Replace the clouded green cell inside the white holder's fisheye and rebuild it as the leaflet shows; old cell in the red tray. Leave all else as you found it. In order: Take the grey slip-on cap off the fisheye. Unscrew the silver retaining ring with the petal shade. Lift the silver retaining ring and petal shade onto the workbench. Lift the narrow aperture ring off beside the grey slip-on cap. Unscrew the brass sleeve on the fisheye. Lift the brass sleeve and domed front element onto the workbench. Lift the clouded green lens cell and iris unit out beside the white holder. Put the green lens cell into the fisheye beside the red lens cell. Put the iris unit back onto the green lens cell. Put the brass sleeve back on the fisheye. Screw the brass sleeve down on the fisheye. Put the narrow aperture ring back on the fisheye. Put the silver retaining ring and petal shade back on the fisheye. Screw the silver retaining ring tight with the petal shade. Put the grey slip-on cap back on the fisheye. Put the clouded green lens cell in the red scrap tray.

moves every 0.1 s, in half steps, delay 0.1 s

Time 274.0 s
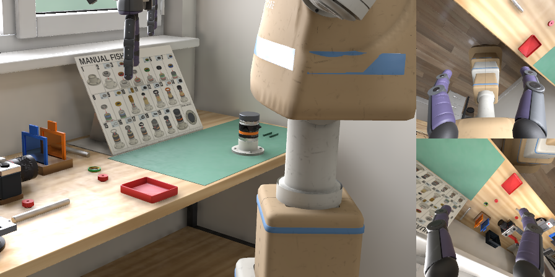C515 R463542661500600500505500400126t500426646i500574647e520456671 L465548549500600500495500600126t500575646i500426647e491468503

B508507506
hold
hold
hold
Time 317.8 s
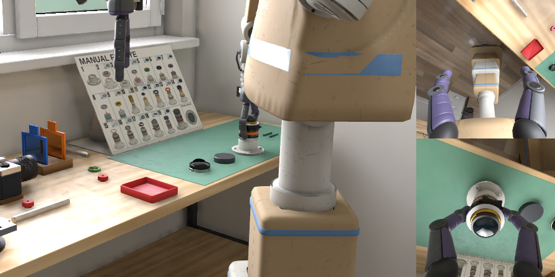C515 R531621716500600500463500407052t500465646i500534646e535498691 L463548546500600500494500600126t500575646i500426647e488468498

R502472499
R502460499
R502440499
R503430498
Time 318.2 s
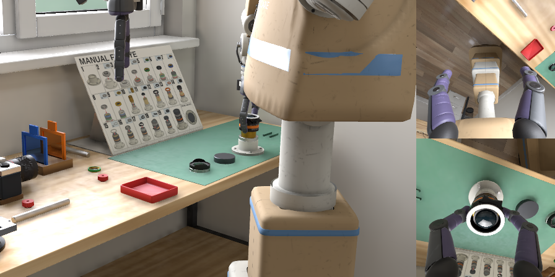C515 R532615716500600500463501407052t500465646i500534646e535494690 L463548546500600500494500600126t500575646i500426647e488468498

R501430494
R497440490
R490456480
R484470469
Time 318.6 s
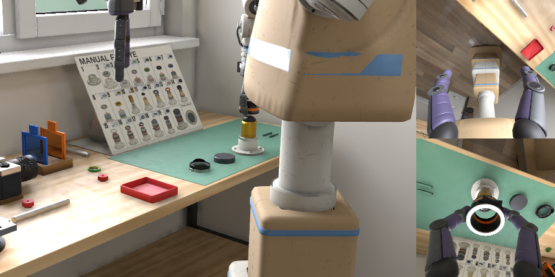C515 R531602714500600501463501407052t500465646i500534646e535482687 L463548546500600500494500600126t500575646i500426647e488468498

R470484452
R461492437
R452500426
R452504426
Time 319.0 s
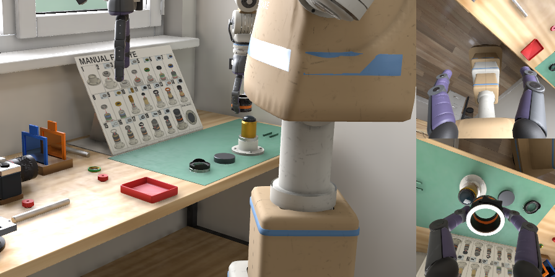C515 R524600704500600501463501407052t500465646i500534646e534476685 L463548546500600500494500600126t500575646i500426647e488468498

R460516432
R470530448
R479548463
R486560475498500501500
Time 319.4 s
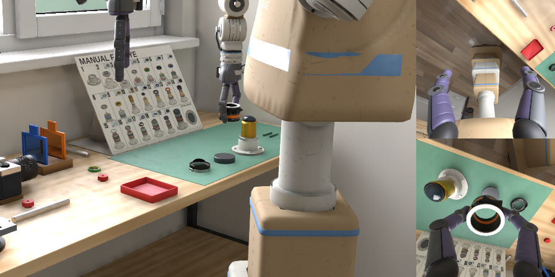C515 R516605692501600500464500407052t500465646i500534646e532479686 L463548546500600500494500600126t500575646i500426647e488468498

R495564486
R499560493
R503542498
R503524498
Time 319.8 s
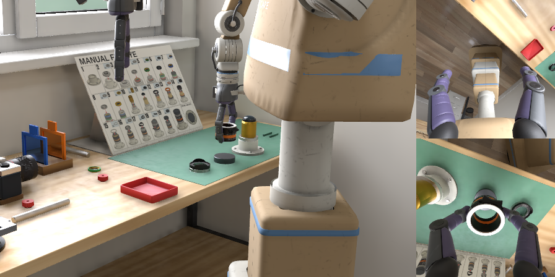C515 R514618690500600499463500407052t500465646i500534646e532493690 L463548546500600500494500600126t500575646i500426647e488468498

R503508498
R502500499
hold
hold
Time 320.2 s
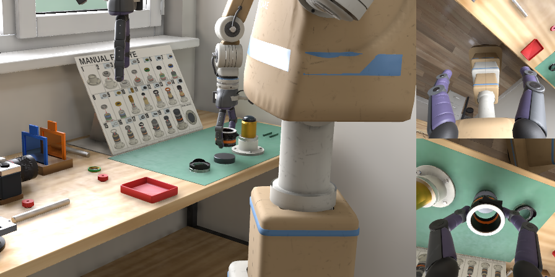C515 R514621690500600500463500407052t500465646i500534646e532496690 L463548546500600500494500600126t500575646i500426647e488468498

R502504499
R500514497
R500526497
R502534499
R502530499
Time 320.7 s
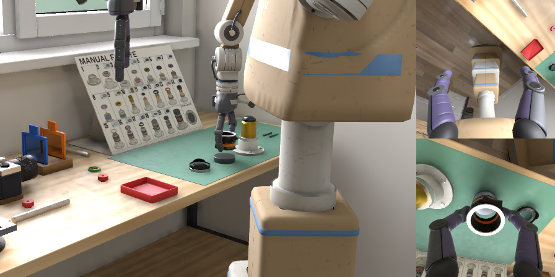C515 R514624690500600500463500407052t500465646i500534646e532500690 L463548546500600500494500600126t500575646i500426647e488468498

R502520499t500508499i500488498
R502506499t500503500i500496500
Rt500499500i500501500
R503496498t500497500i500503500
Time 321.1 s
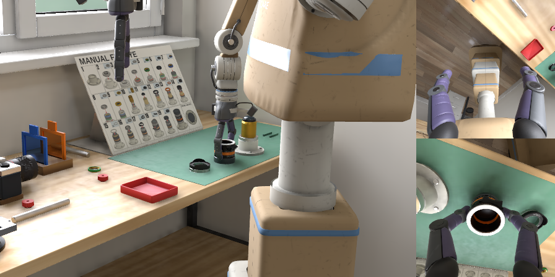C515 R514629690500600500463500407053t500465646i500534646e532505691 L463548546500600500494500600126t500575646i500426647e488468498

R503498498t500495500i500505500
Rt500490500i500510500
Rt500493500i500508500
Ri500505500
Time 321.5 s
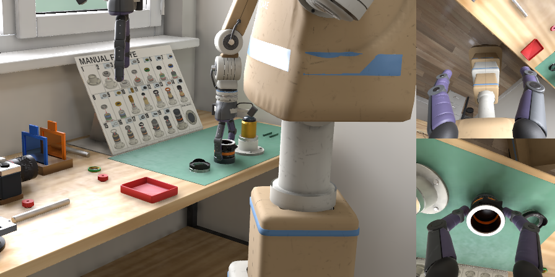C515 R514629690500600500463500407065t500459646i500540647e532505691 L463548546500600500494500600126t500575646i500426647e488468498

Ri500501500
hold
hold
R502486499t500505500i500495500
R502474499
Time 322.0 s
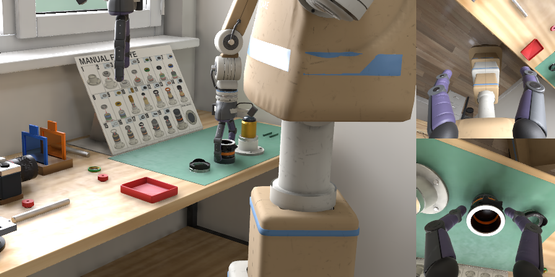C515 R514629690500600500463500407073t500455646i500544647e532505691 L463548546500600500494500600126t500575646i500426647e488468498

R502458499500502500500t500505500i500495500
R502444499500504500500t500505500i500495500
R502438496500512500500t500505500i500495500
R503438498500524500500t500503500i500495500
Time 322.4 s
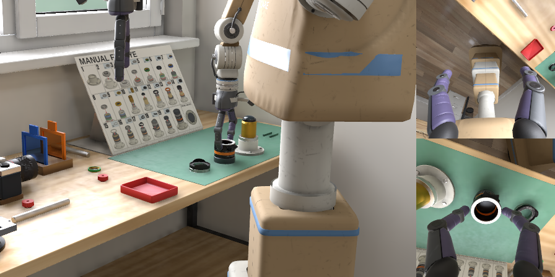C515 R514620690500600500462500408059t500462646i500538647e532498690 L463548546500600500494500600126t500575646i500426647e488468498

R502434499500544500500i500498500
R503434500500560500500t500504499i500494499
R508438507500568500500t500501500i500499500
R515448516500570500500t500499500i500501500
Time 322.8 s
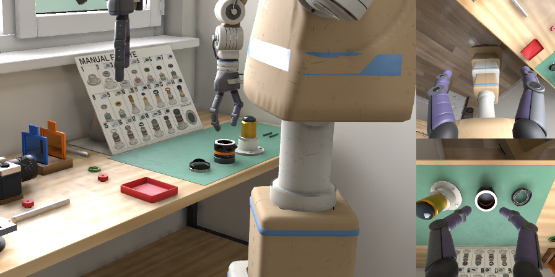C515 R514607690500600501433501426051t500466646i500533646e532485688 L463548546500600500494500600126t500575646i500426647e488468498

R524462532498572501500e507468489
R531476544498574501500t500499500
R542488558500578500500
R550494568500584500500
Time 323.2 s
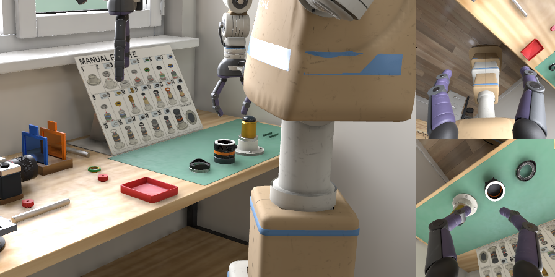C515 R519601697500600500405500470054t500464646i500535646e535477686 L463548546500600500494500600126t500575646i500426647e488468498

R551496569500582500500
R546498563500576500500
R538500549500564500500
R530504535500552500500
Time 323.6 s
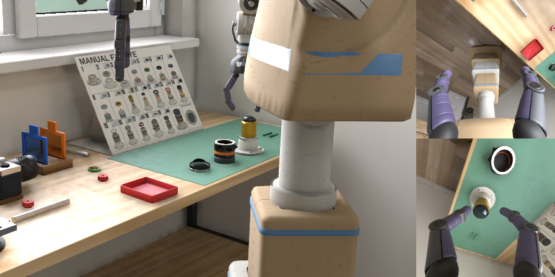C515 R529601711500600499403500526054t500464646i500535646e539479686 L463548546500600500494500600126t500575646i500426647e488468498

R517516519500546500500
R509530508502546499500
R504548502502554499500
R502558499503560500500
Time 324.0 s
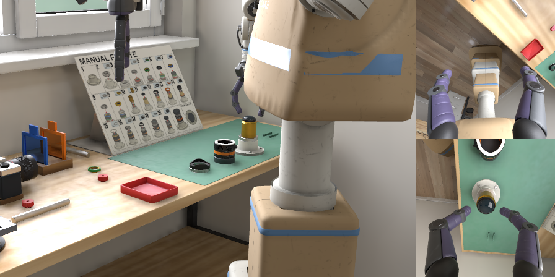C515 R532606716501600499418501558054t500464646i500535646e540484688 L463548546500600500494500600126t500575646i500426647e488468498

R502558499501558502500
R502548499501550502500
R503532498502536499500
R500518497502522499500
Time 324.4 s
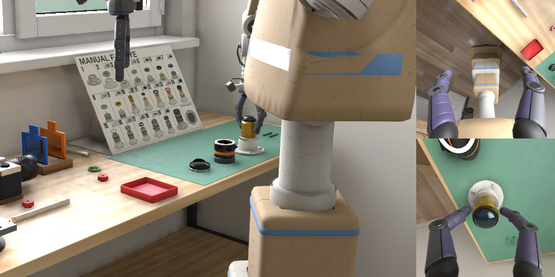C515 R532618716500600499446501584054t500464646i500535646e539495690 L463548546500600500494500600126t500575646i500426647e488468498

hold
R502500499501502502500
hold
hold
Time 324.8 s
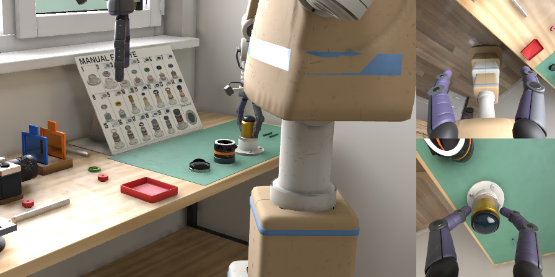C515 R532620716500600500452500588054t500464646i500535646e539498691 L463548546500600500494500600126t500575646i500426647e488468498

R503496498t500506500i500494500
Rt500512500i500488500
Rt500502500i500499500
Rt500509498i500485497
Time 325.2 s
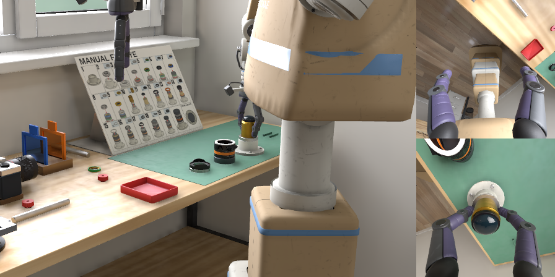C515 R532620716500600500452500588041t500472646i500529647e539498691 L463548546500600500494500600126t500575646i500426647e488468498

R502496499500492500500t500522492i500467487
R502496499500484500500t500535485i500452474
R502496496500478500500t500535483i500452472
R502496496500472500500t500535483i500452472
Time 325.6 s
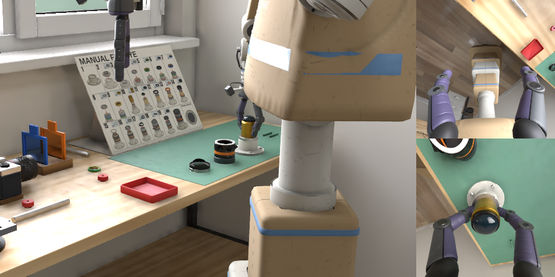C515 R532620716500600500446501584036t500473645i500526646e539498691 L463548546500600500494500600126t500575646i500426647e488468498

R502496499500466500500t500534484i500453473
R502496499500460500500t500533485i500453474
R502496499501448502500
R502496499501436502500
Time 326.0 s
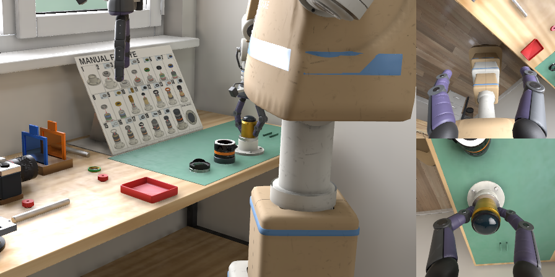C515 R532620716500600500427500569036t500474645i500526646e538498691 L463548546500600500494500600126t500575646i500426647e488468498

R502496499500426500500
R500496497500428500500
R502496496500454500500
R502496496500482500500
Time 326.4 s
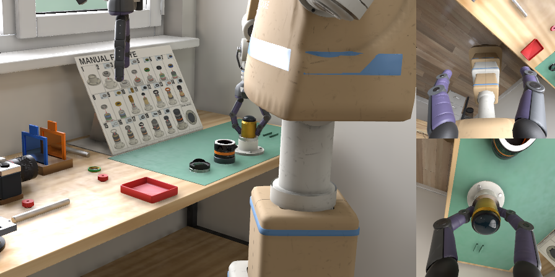C515 R532620716500600500404500526036t500474645i500526646e537497691 L463548546500600500494500600126t500575646i500426647e488468498

hold
hold
R502496499500494500500t500530487i500456477
R502496499500456500500t500524491i500464484
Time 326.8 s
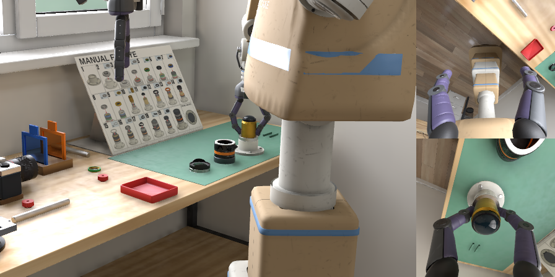C515 R532620716500600500403500523036t500474645i500526646e537497691 L463548546500600500494500600126t500575646i500426647e488468498

R502496499500414500500t500519494i500471489
R502496499500390500500t500516495i500475491
R502496499500384500500t500514496i500478493
R502496499500388500500t500513496i500480494
